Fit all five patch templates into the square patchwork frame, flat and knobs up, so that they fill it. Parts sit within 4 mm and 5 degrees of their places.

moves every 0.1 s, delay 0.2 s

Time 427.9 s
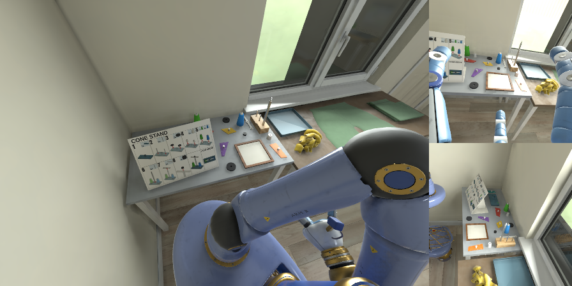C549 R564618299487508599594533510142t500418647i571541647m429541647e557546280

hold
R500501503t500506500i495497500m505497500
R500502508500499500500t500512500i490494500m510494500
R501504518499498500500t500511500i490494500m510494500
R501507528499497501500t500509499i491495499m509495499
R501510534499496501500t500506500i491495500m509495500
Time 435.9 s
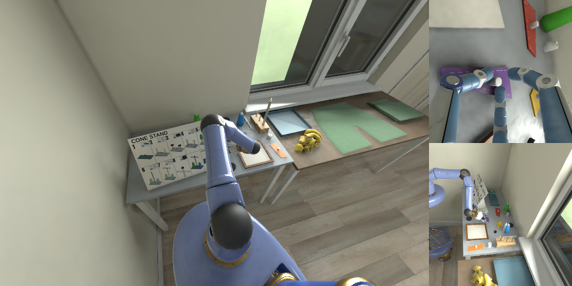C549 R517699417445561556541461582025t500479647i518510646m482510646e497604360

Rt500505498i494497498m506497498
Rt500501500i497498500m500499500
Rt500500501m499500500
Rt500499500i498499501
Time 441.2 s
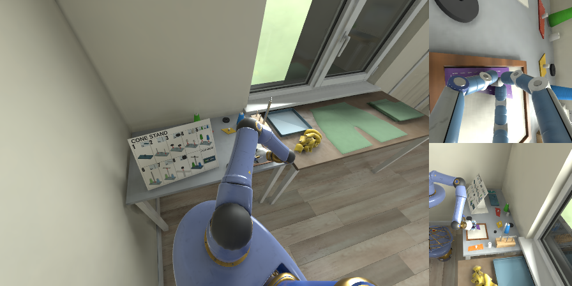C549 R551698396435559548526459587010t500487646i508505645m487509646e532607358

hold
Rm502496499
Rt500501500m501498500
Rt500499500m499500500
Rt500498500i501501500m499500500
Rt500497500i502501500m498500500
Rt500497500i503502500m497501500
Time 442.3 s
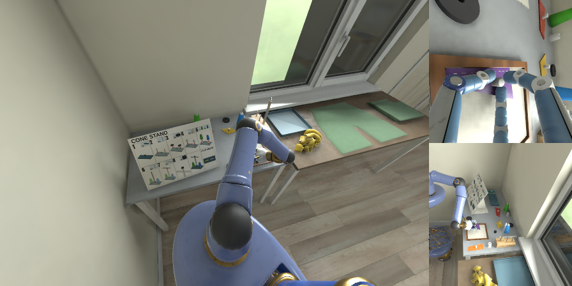C549 R551699396435559548526459587018t500483646i511507645m483511646e532607359

Rt500498501
Ri503502501
Ri502501500
hold
Rt500498500
hold
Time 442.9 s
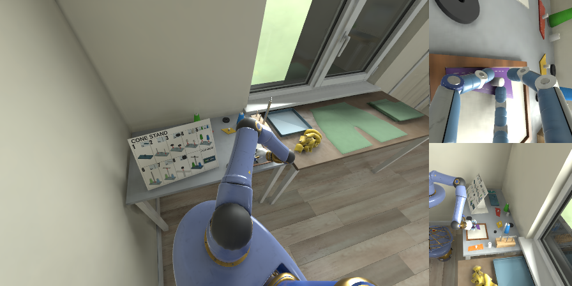C549 R551698396435559548526459587024t500481646i517510646m482511647e532607359

R501496499t500497500
R503490498
R504479499499502499500t500499501
R504467502498503499500t500501500
R497458510497506498500e478467498
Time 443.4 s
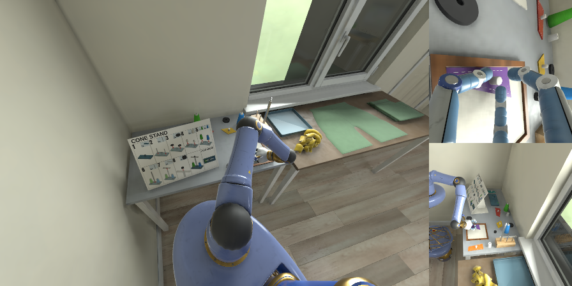C549 R552696395435559548527459587026t500478646i518510646m482511647e532606358

R490455518497508496500
R484453524496510495500
R484455525495511495500
R483456526494512495500
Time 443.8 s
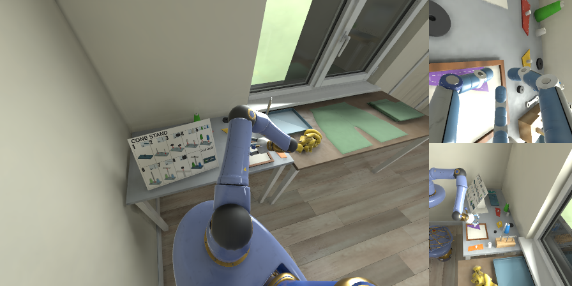C549 R550678401443564552534461586025t500479646i518510646m482511647e523592357

R482456528494513495500e459468484
R481456528494513496500e459473483
R481457528494514496500
R481457529493514496500
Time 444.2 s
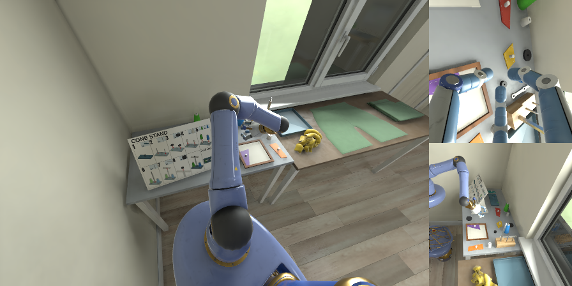C549 R543659413458572555547465581025t500479646i518510646m482511647e506576352

R480459529493513496500e478479480
R480458530493512496500e492473477
R480457529494512497500e502473478
R481456529495511498500e503482485
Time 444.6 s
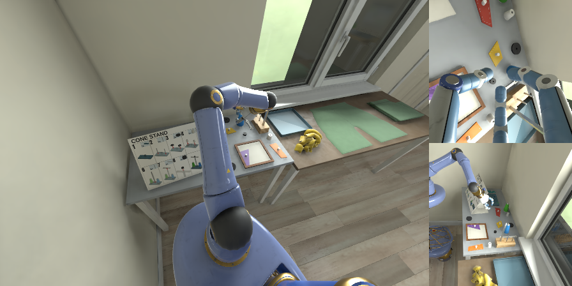C549 R536642425473580554560470574025t500479646i518510646m483511647e493567344

R482460527496509498500e501493494
R487471520497506499500e499500499
R492483512498504499500e499502502
R496492506e499502501
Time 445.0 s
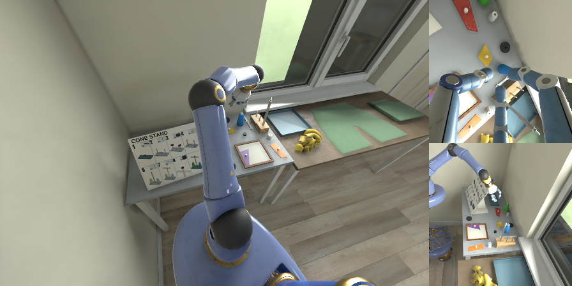C549 R529625436484584551569473567025t500479646i518510646m483511647e494559338

hold
hold
hold
B500499502
B502498510
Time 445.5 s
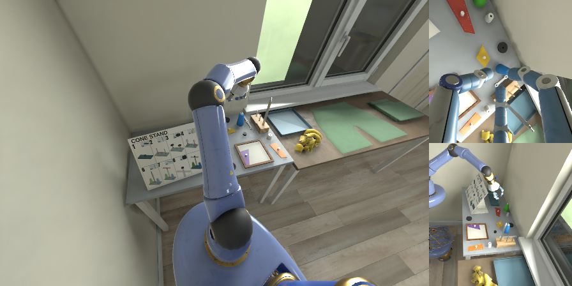C549 R528622439485585550571473565025t500479646i518510646m483511647e494560339

B504495521
B506492531
B508490541
B511488551
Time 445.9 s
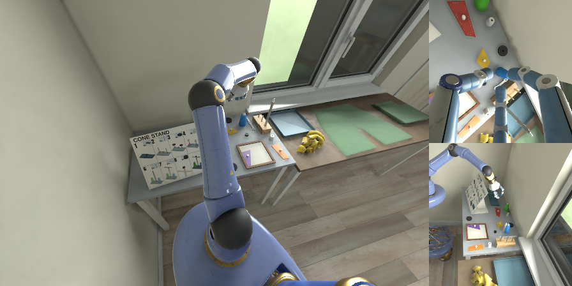C549 R528622439485585551571473565025t500479646i518510646m483511647e494560339

B513485560
B514484567
B515483573
B516482578
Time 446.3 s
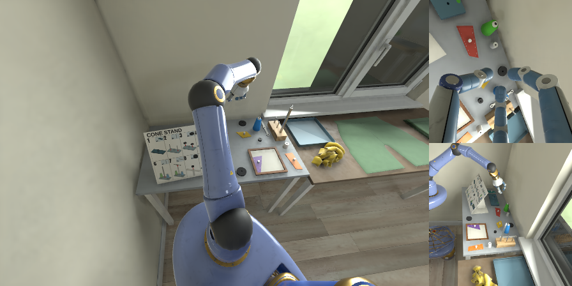C549 R528622439485585551571473565025t500479646i518510646m483511647e494560339

B516481580
B517480582
B517480582
B517481580
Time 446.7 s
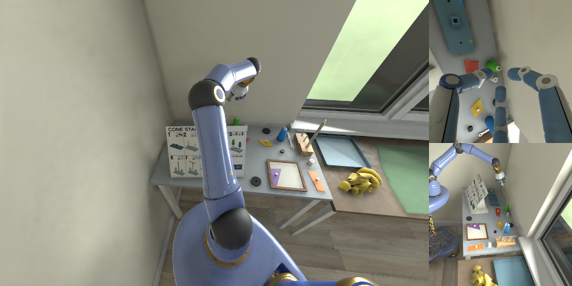C549 R527622438485585551571473565025t500479646i518510646m483511647e494560338

B516482576
B515483571
B513484564
B512486557
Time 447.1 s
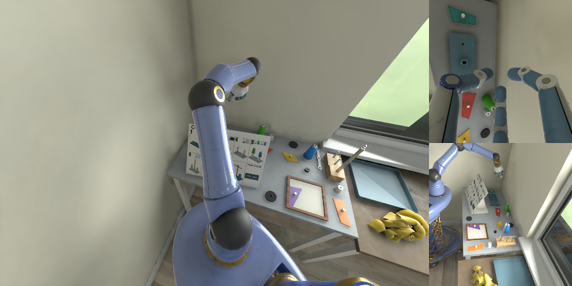C549 R528622438485585551571473565025t500479646i518510646m483511647e494560338

B510489549
B508491538
B505493528
B503496516
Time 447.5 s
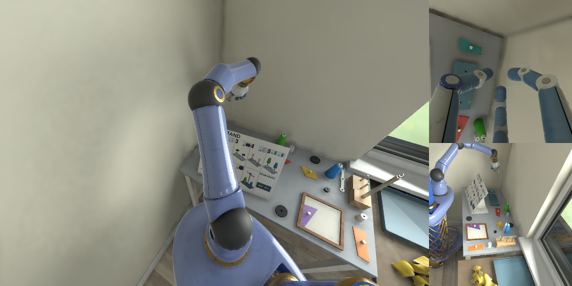C549 R528622438485585550571473565025t500479646i518510646m483511647e494560338

hold
hold
hold
R500506500
